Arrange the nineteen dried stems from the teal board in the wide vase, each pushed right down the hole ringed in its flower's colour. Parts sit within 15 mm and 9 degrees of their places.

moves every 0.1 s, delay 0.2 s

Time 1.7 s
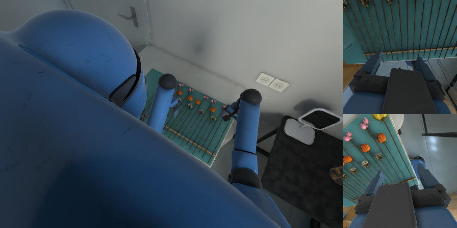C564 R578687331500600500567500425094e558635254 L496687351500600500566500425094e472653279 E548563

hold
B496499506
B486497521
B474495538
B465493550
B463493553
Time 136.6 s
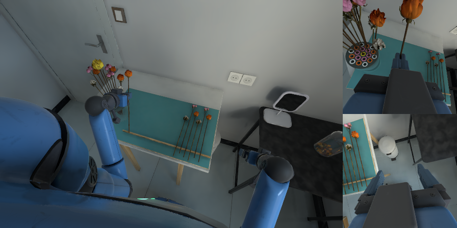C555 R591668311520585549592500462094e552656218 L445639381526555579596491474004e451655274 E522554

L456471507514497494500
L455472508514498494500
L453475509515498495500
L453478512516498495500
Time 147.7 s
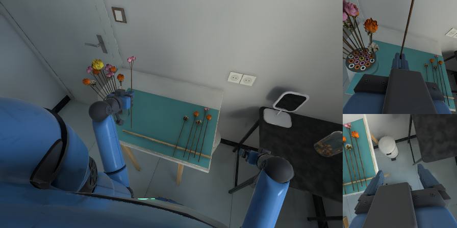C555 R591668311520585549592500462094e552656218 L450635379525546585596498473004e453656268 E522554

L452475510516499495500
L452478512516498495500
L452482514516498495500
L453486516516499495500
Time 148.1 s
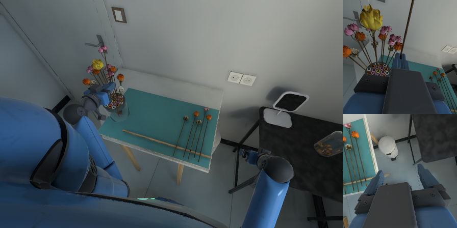C555 R591668311520585549592500462094e552656218 L429623383527523594596496473004e449655272 E522554

L460494518515499495500
L470501518513498496500
L484507514508499498500
L495509507503499499500
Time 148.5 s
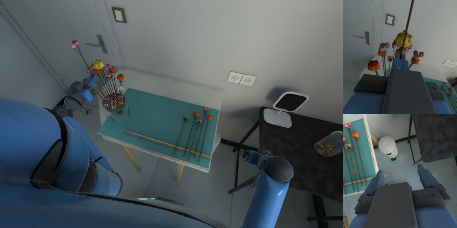C555 R591668311521585549592500462094e552656218 L410619391526498596596495474004e442654278 E522554

L500506503
L502502500500500500500
hold
L500500500
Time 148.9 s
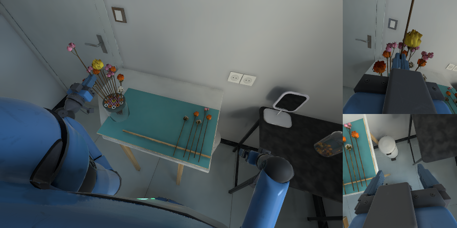C555 R591668311521585549592500462094e552656218 L407622394525493597597495475004e440653280 E522554

hold
L501505501
L502509501
L501512501501500500500
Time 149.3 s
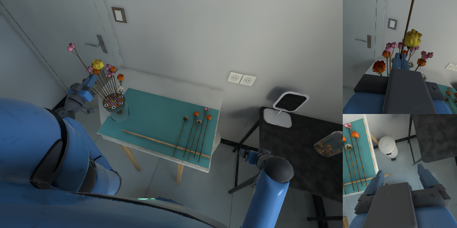C555 R591668311521585549592500462094e552656218 L407622394525493597597495474004e440653280 E522554

L501514501
L502520501
L502527501
L502532502
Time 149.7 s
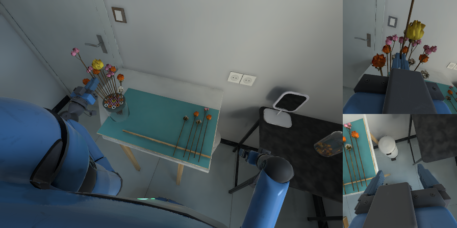C555 R591668311521585549592500462094e552656218 L408628395525492596597495474004e441654279 E522554

L502536502
L502538502
L503537502
L502531502
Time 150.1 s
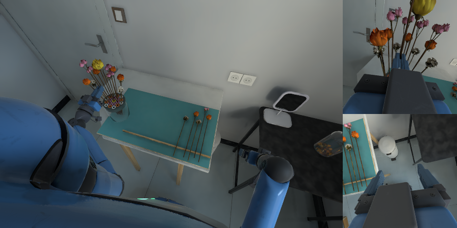C555 R591668311521585549592500462094e552656218 L408643396525492596597495474004e443654277 E522554

L501524501
L501516501
L501510500499500500500
L501505500
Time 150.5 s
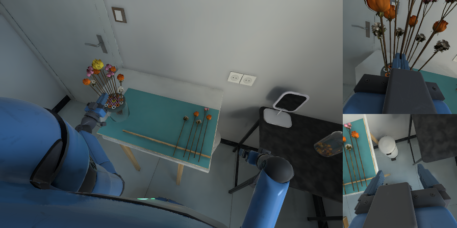C555 R591668311521585549592500462094e552656218 L409656396525492596597495474004e444654277 E522554

hold
L500501500
hold
L500501500500500500510
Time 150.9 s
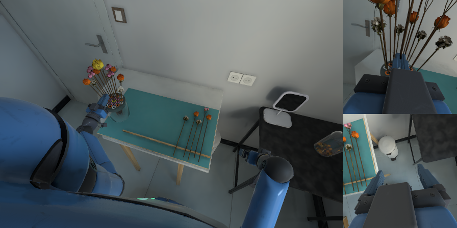C555 R591668311521585549592500462094e552656218 L409658397525492596597495474004e444654277 E522554

L500501500500500500509
hold
hold
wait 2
L500500498500500500505
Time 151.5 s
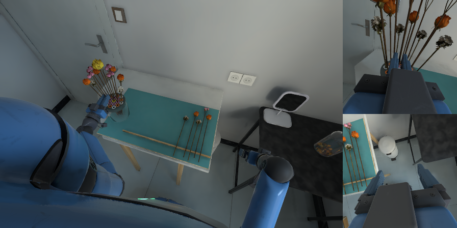C555 R591668311521585549592500462094e552656218 L410658396525492596597495474013e444654277 E522554

L498500490
L498501483498500501500
L511505482492501503500
L527508484487501504500
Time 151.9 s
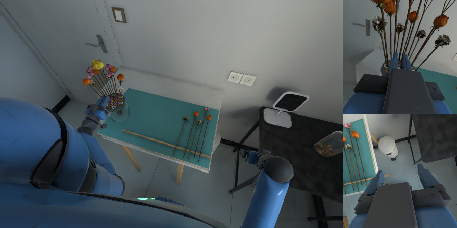C555 R591668311521585549592500462094e552656218 L409658393525493597597495474018e444654276 E522554

L540509487484501505500
L548510489483501505500
L552511490484501505500
L552512491484501505500
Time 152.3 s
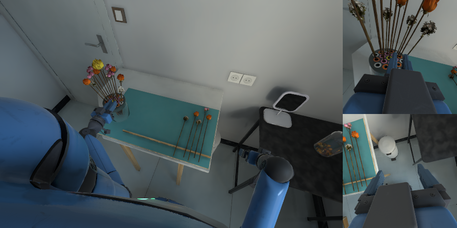C555 R591668311521585549592500462094e552656218 L422662387526515595596496474018e452656267 E522554

L552512492484502505500
L552512492484502505500
L551512492485501505500
L551512492485501505500
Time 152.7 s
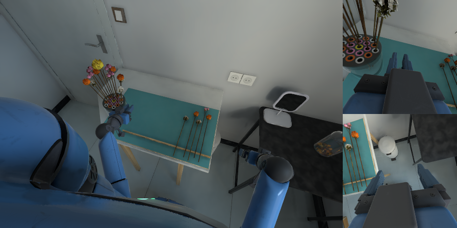C555 R591668311521585549592500462094e552656218 L446667383526540588596498473018e457656257 E522554

L551512493485501505500
L551512494485501505500
L551513493484501504500
L551513493484501504500
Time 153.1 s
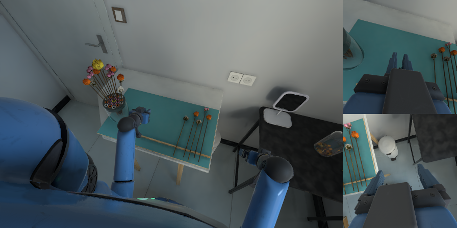C555 R591668311521585549592500462094e552656218 L469673379522561576596499473018e454656256 E522554

L551513493484501505500
L552513493484502505500
L552512493485502504500
L551512493485501504500
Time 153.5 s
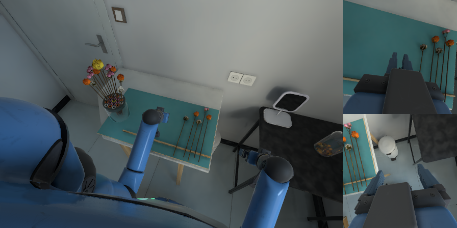C555 R591668311521585549592500462094e552656218 L492679376517579559596500472018e456656267 E522554

L551512492484501505500
L551512492484502505500
L551513493484501504500
L550513493484501504500
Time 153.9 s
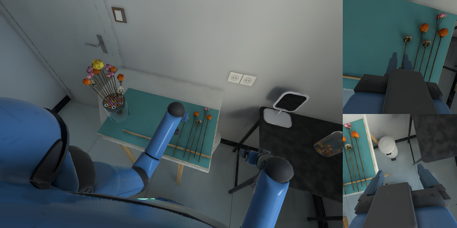C555 R591668311521585549592500462094e552656218 L515684373512591539595501470018e466653283 E522554

L549514493484502505500
L546515493484501505500
L535515494485501504500
L522514495488501503500
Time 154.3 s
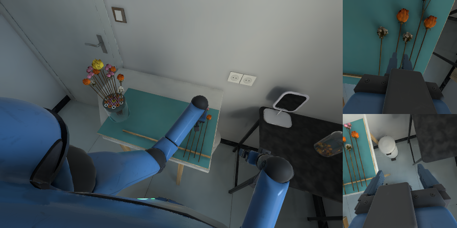C555 R591668311521585549592500462094e552656218 L538691370504599515595501469018e482644298 E522554

L510514497494500501500
L502512499498500500500
L499507499
L499502500
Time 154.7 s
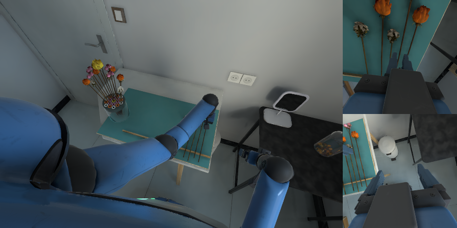C555 R591668311521585549592500462094e551656217 L546698368500600500595500468018e493634307 E522554

hold
hold
L500508500
L500516500
